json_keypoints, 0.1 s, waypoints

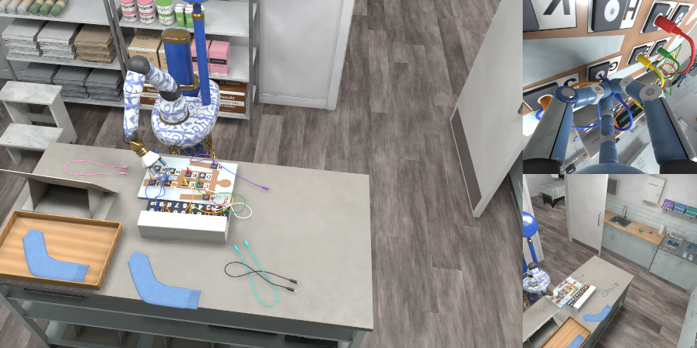R 488 55 60, 31 63 -71, 29 65 70, 1, tips 0 -6 143, 9 1 144, -10 0 144. Base. Camera 1869 645 1796, -64 -6 -76, -11 99 1
{"arm": {"points": [450.1, -20.2, 145.9, 484.6, 48.2, 52.9, 490.7, 61.8, 67.6], "thumb": [0.0, -5.8, 142.7], "index": [9.5, 1.0, 144.2], "middle": [-10.1, 0.3, 144.2]}, "base": [0.0, 0.0, 0.000]}

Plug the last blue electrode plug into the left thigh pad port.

{"arm": {"points": [449.9, -20.1, 145.1, 482.0, 42.9, 46.4, 493.0, 67.3, 72.7], "thumb": [0.0, 9.7, 132.1], "index": [-16.9, -9.3, 123.8], "middle": [17.0, -9.5, 123.2]}, "base": [-0.2, 0.1, 0.000]}
